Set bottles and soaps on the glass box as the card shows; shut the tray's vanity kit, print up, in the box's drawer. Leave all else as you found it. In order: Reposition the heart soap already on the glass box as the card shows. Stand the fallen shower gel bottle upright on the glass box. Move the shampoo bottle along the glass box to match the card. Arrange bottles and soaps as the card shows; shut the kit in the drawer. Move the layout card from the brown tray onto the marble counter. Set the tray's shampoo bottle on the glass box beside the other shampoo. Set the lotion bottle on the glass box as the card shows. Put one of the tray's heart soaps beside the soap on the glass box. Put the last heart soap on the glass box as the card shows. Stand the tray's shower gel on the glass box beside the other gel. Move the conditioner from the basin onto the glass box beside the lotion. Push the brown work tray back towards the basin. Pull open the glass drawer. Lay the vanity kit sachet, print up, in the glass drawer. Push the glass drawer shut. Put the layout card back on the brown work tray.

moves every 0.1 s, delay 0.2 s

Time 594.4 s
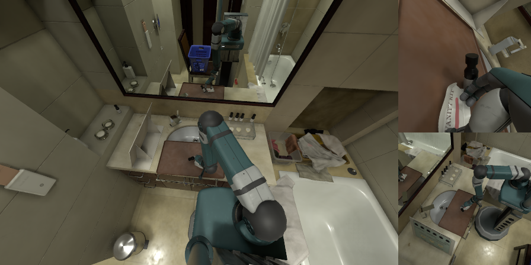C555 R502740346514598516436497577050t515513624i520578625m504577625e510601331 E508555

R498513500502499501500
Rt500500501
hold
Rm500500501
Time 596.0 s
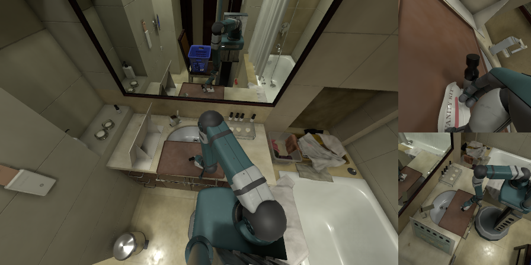C555 R502740346514598515436497577046t516513624i521574625m504576625e510601331 E508555

hold
hold
hold
hold
hold
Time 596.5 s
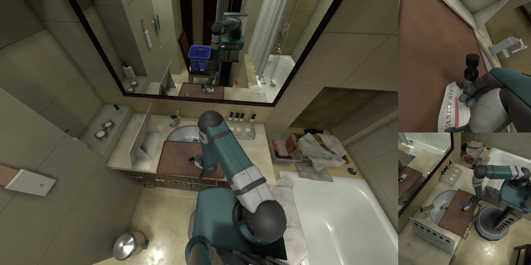C555 R502740346514598515436497577046t516513624i521574625m504576625e510601331 E508555

hold
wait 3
Rt499501501
R497513500t499500500i500502500m500502500
R497514501501499501500t499501500
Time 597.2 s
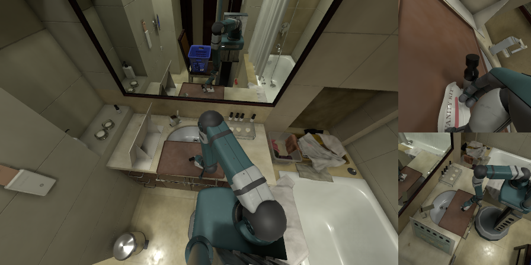C555 R502740346514598515436497577046t516513624i521574625m504576625e510601331 E508555

R496514502500499500500t500491500i500515500m500513500
Rt500493501i500513501m501511501
R496513502500499500500t500489501i501520500m501516500
R496514503t500488501i501520500m502514500
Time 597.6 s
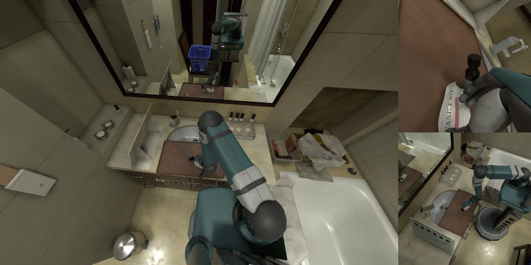C555 R502740346514598514436498577048t515513623i520573625m503579625e510601331 E508555

R496514503499499500500t501484500i502526499m502517500
R496514503t501480499i502528497m502520499
R496514503499499500500t501477498i503530496m502521499
Rt501476498i503530495m502521499
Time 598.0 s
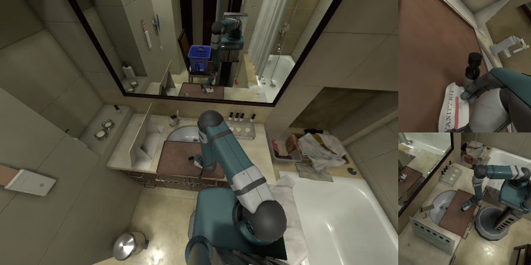C555 R501740347514598513436499577058t515510624i520581625m504586625e510601331 E508555

Rt501474497i504528494m502520499
Rt502473495i504527493m501519498
Rt502470493m501518498
Rt501469492i504523492
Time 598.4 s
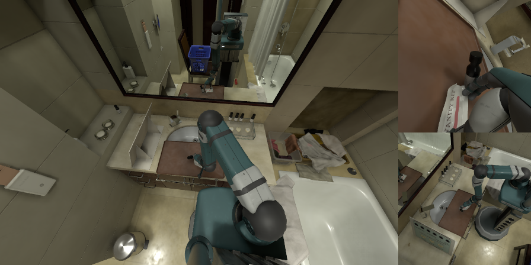C555 R501740347515598513436500577070t515509626i520594626m505594625e510600331 E508555

Rt501467492
Rt501466491i504523492m501514499
R498515498t500485497i500501500m501493501
Rt500513502i500479500m501477500
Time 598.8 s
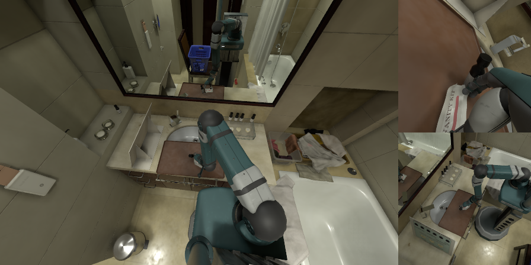C555 R501740348514598513436499577078t516506626i521594626m504603624e510600331 E508555

Rt500522501i499475499m501475499
Rt501517502i500481499m501483499
Rt502509500i500489499
Rt502506499
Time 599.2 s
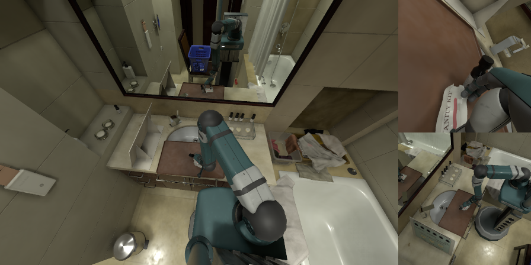C555 R500740348514598513436499577059t513508627i521582626m504582625e510600331 E508555

Rt502498499i500497499m501500500
Rt502490498i501502500m501502501
hold
Ri501501500m501501500
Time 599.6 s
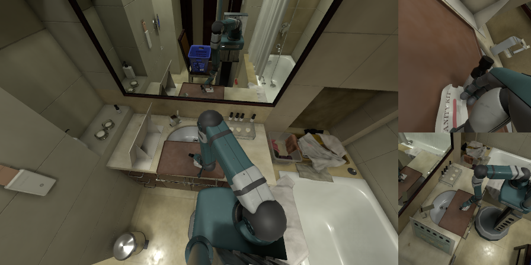C555 R500740348514598513436499577059t513507626i520581625m503581625e510600330 E508555

hold
Rt502493499i501500500m501499500
hold
hold
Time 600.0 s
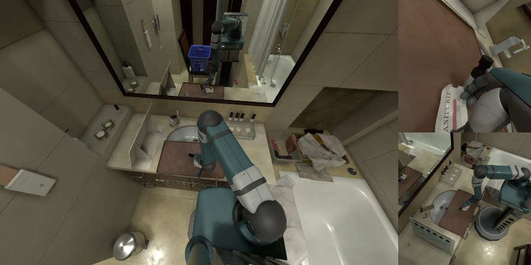C555 R500740348514598514436499577060t513506626i521581625m503581625e510600330 E508555

Rt502494499i501499500m501499500
hold
Rt502496499i501498500m501498500
hold
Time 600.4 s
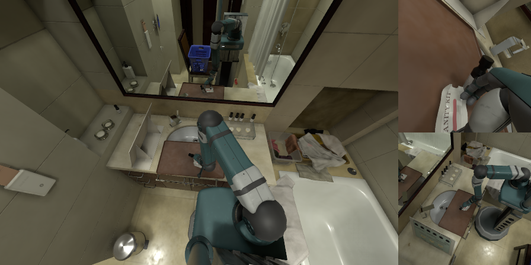C555 R500740348514598514436498577060t513506625i521581625m504581625e509601330 E508555

Rt502498500i501497500m501497500
Ri501496500m501496500
hold
Rt502499500
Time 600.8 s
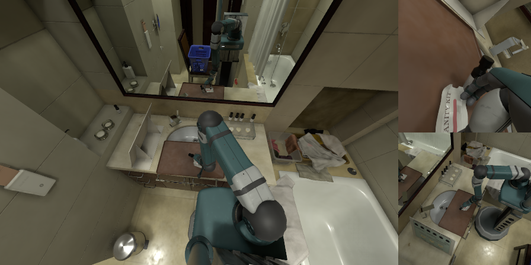C555 R500740348513598515436497577060t513505624i520580625m504580625e509601330 E508555

Ri501496500
hold
hold
hold
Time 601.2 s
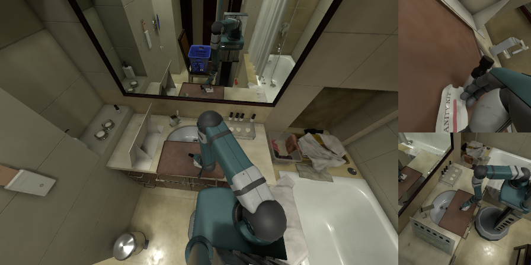C555 R500740348513598515436497577059t513505624i520580625m504579625e509601330 E508555

hold
hold
hold
hold
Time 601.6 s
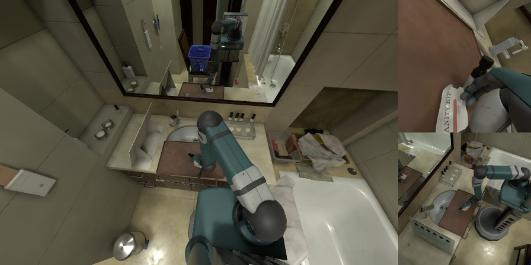C555 R500740348513598515436497577059t513505624i520580625m504578625e509601330 E508555

hold
hold
hold
hold
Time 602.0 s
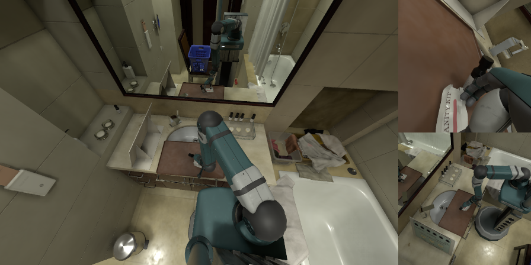C555 R500740348513598515436497577059t513505624i520580625m504578625e509601330 E508555

hold
hold
hold
hold
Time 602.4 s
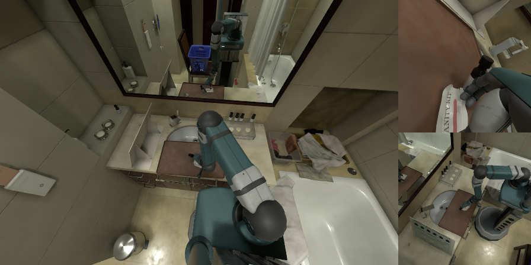C555 R500740348513598515436497577059t513505624i520580625m504578625e509601330 E508555

hold
hold
hold
hold
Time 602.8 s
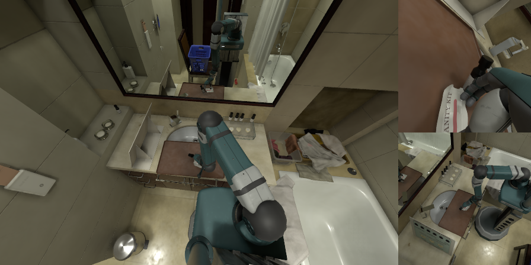C555 R500740348513598515436497577059t513505624i520580625m504578625e509601330 E508555

hold
Rt502500501i501496500m500497500
R502514498t502498501i501500501m500502500
R501514499t502501501i501503501m500505500
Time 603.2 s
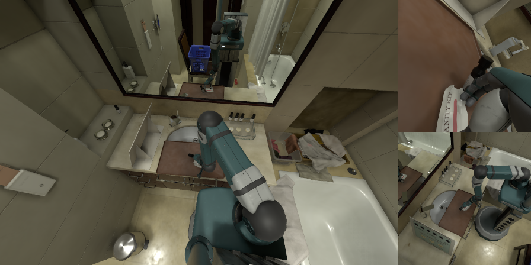C555 R500740348513598515436497577059t513505624i520580625m504578625e509601330 E508555

Rt502490501i501518501m501520500
R500515500497500498500t503497501i501511501m501510500
R500515501t503487500i502523499m502522500
R499515503t504480497i502527497m502524498
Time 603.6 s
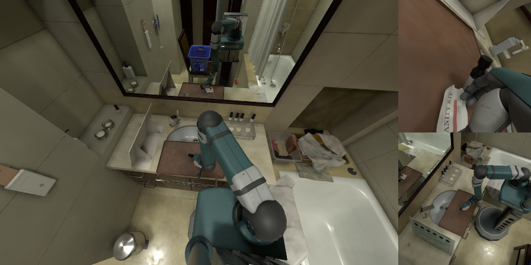C555 R499740348513598514436498577061t513506625i520580627m503584626e509601330 E508555

Rt505478496i503530496m503527498
Rt505476493i503535493m503520496
Rt504482494i505539490m503511497
Rt503482494i505542488m502504499
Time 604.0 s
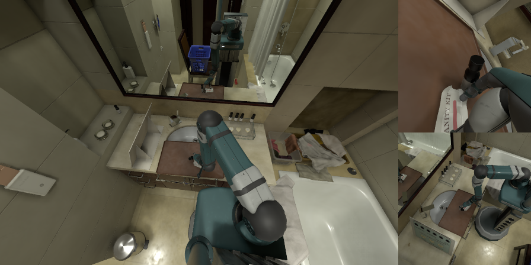C555 R499740348513598514436497577082t515497625i518580628m504609624e508601331 E508555

Rt500497500i504521497m500495501
Rt499517503i503505500m499486503
Rt500534501i502493499m499480503
Rt501534500i502492498m499481503
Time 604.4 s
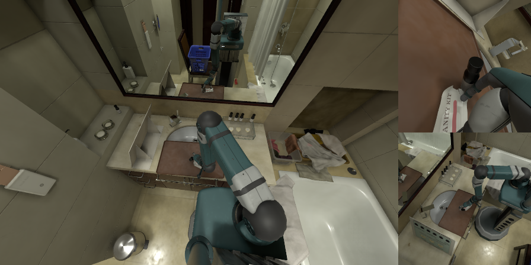C555 R499740348512598515436496577086t516495625i518579629m505613623e508601331 E508555

Rt502535496i503482492m500474499
Rt503524495i503487494m500483498
Rt502514497i502492497m500492499
Rt502509498i501495499m500497500
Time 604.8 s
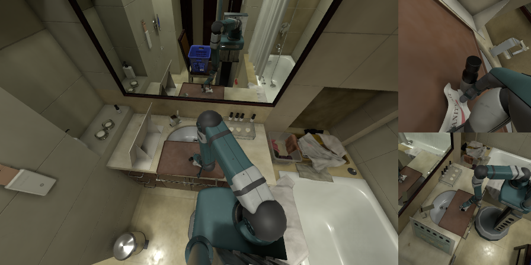C555 R499740348514598513436499577046t514516626i520572626m504583625e509600330 E508555

Rt502509498i501493499m500495500
Rt502506499
Rt501503500i501495500m500496500
Rt501501500i501496500
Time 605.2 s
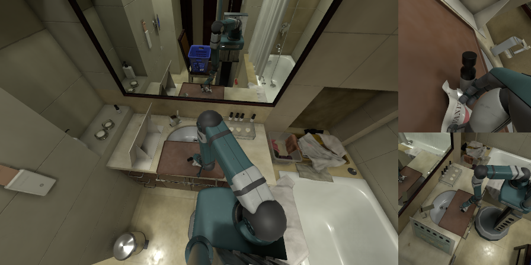C555 R499740348514598513436499577039t514520624i520570624m504579625e509600330 E508555

R503513499t501500501i501497501
Rt501500500
Rt501499500
hold
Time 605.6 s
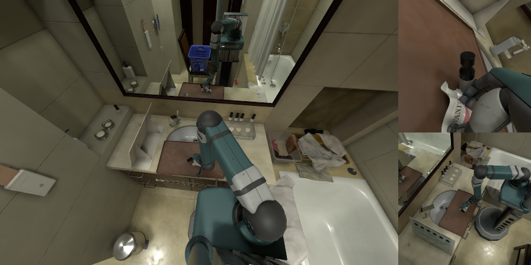C555 R499740348513598513436498577037t515520624i520569625m504577625e509600330 E508555

Ri501499500
Rt501500501
hold
Rt501499501
hold
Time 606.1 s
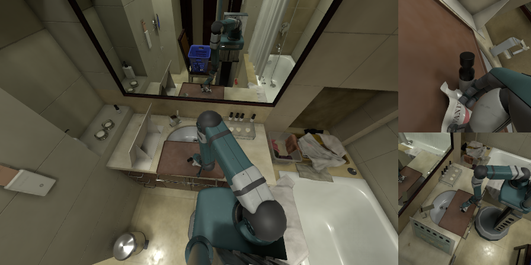C555 R499740348513598514436498577037t515520624i520568625m504577625e509600330 E508555

hold
hold
hold
hold
